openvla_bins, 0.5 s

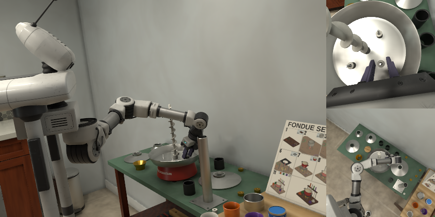R 121 235 1641, -25 80 55, 75 -20 63, 32. Base. Camera 652, -11 -98 -19

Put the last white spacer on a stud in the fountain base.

129 104 111 129 134 129 80 128 128 128
